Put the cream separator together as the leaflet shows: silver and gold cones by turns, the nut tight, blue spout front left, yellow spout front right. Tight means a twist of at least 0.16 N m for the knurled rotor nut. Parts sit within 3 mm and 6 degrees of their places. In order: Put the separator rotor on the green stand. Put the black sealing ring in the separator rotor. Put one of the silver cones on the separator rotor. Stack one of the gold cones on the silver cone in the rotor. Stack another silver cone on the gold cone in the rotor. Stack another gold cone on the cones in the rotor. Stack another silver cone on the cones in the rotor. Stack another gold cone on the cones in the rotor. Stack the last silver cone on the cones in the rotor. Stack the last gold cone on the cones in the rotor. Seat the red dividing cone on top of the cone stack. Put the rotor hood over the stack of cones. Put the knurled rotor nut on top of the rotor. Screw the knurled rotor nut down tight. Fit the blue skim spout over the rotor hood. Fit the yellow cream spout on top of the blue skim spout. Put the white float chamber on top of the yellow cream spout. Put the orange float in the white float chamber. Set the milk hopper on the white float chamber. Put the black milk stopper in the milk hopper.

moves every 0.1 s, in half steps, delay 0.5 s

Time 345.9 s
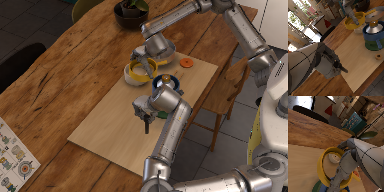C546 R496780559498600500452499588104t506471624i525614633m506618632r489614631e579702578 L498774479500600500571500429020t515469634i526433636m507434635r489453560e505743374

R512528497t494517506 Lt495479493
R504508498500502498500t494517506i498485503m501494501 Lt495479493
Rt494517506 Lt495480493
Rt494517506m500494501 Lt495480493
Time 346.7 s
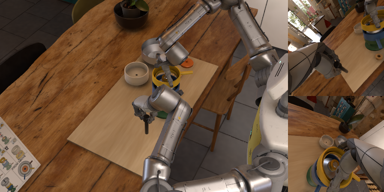C546 R520788556500600500474500596104t507472625i525614633m507618632r489614631e587700581 L498774479500600500571500429020t515469634i526433636m507434635r489453560e505743374

R502506498496500498500t494517506 Lt495479493
R500518498490502498500t494517506 Lt495479493
R500522498t494517506 Lt495479493
R500518498496500500500t494517506 Lt495479493
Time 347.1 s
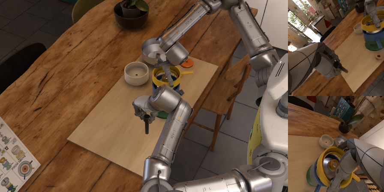C546 R520788556500600500474500596104t507472625i525614633m507618632r489614631e587700581 L498774479500600500571500429020t515470634i526433636m507434635r489453560e505743374

R502512498t494517506 Lt495479493
R502508498t494517506 Lt495479493
R502504500t494517506 Lt495480493
R500502502t494517506 Lt495480493
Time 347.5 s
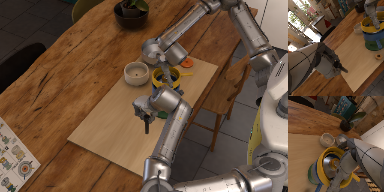C546 R520790556502600496475504597104t507472625i525614633m506618632r489614631e586701582 L498774479500600500571500429020t515469634i526433636m507434635r489453560e505743374

R500502504t494517506r500491502 Lt495479494
R502500504t494517506 Lt495479494
R502500502504500500500t494517506i498485504 Lt495479494
R502502500t494517506r501491502 Lt495479493
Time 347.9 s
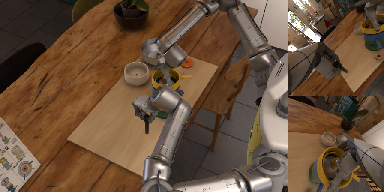C546 R519793555502600495474505596104t507472625i525614633m506618632r489614631e585703583 L498774479500600500571500429020t515469634i526433636m507434635r489453560e505743374

R502502496506500502500t494517506 Lt495479493
R502502494506500502500t495514505i499486503m500495501r501493502 Lt495479493
R504502494506500502500t498506502i499494501m500498500r500497501 Lt495479493
Rt500499500i500501500m500500499r500500499 Lt495480493
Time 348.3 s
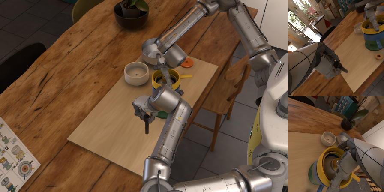C546 R519794557502600495474505597104t507472625i525614633m506618632r489614631e585704583 L498774479500600500571500429020t515469634i526433636m507434635r489453560e505743374

R502500496502500500500m500500499r500500499 Lt495480494
R502502496502500500500t500498499i500499500m500500499r500500499 Lt495479494
Rt500498499i500499500m500500499r500501500 Lt495479494
R502500494t500498496i500500499m500502499r500501499 Lt495479494
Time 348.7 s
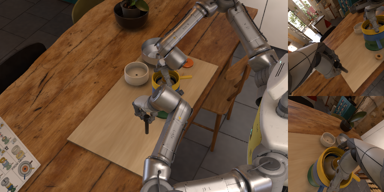C546 R519795556500600499474501597104t507472625i525615633m506618632r489614631e584703582 L498774479500600500571500429020t515469634i526433636m507434635r489453560e505743374

R504500492t500495493i500507495m500508495r500506496 Lt495479493
R504500492t500493490i499514489m500514490r500511492 Lt495479493
R502496492t500493491i499519485m500512490r500518486 Lt495479493
R502494494t500495496i500517486m500511490r500517486 Lt495479493
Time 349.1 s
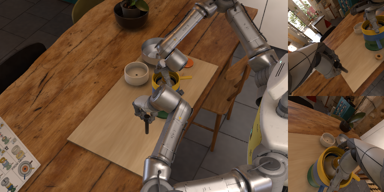C546 R519796556500600501474499597104t506470624i525618631m506620630r488617630e582703581 L498774479500600500571500429020t515470634i526433636m507434635r489453560e505743374

Rt500495497i500511491m500510492 Lt495480493
Rm500507494r500508493 Lt495480493
Lt495479494
Lt495479494
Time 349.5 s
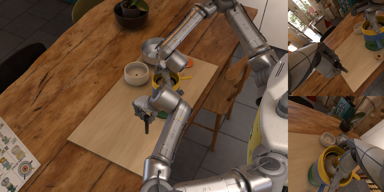C546 R520796555500600501474499597104t506465618i525628623m506631623r488626624e582703581 L498774479500600500571500429020t515469634i526433636m507434635r489453560e505743374

Lt495479494
R502486502 Lt495479493
R500470506 Lt495479493
R498446510 Lt495479493
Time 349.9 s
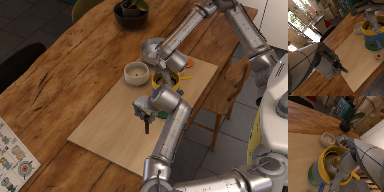C546 R520796554500600501474499597104t506461615i525642612m506642613r488642610e582703580 L498774479500600500571500429020t515469634i526433636m507434635r489453560e505743374

R493426516500498500500e532478499 Lt495480493
R478446541500488500500e532490509 Lt495480494
R459482570500478500500 Lt495480494
R448510590500472500500 Lt495479494
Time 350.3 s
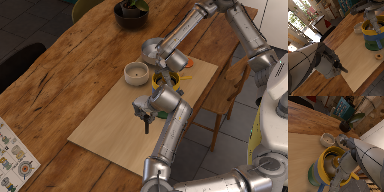C546 R520794555500600501474499597104t506461615i525642612m506643612r488643609e582703580 L498774479500600500571500429020t515469634i526433636m507434635r489453560e505743374

R444520598500472500500 Lt495479494
R446522596500472500500 Lt495479493
R448522594500472502500 Lt495479493
R448524592500472504500 Lt495479493
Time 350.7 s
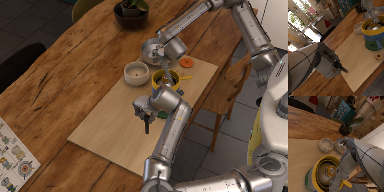C546 R516783561500600501469499595104t506461615i525642612m506643612r488643609e589699582 L499773479500600500571500429020t515469634i526433636m507434635r489453560e505743374

R448528592500472504500 Lt495480494
R450544586502472502500e479544513 Lt495480494
R455562576502474502500e471548511 Lt495480493
R463580560500480504500e467554511 Lt495479493
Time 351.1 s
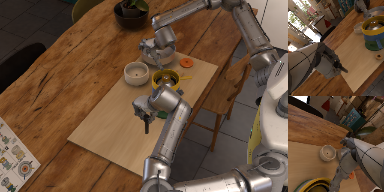C546 R503787581502600500450501586104t506461615i525642612m506643612r488643609e593707589 L498774480500600500571500429020t515469634i526433636m507434635r489453560e505743374

R474594547500486504500 Lt495479493
R483604531502490504500 Lt494480494
R489606520502492504500 Lt494480494
R493590512500494502500 Lt494480494
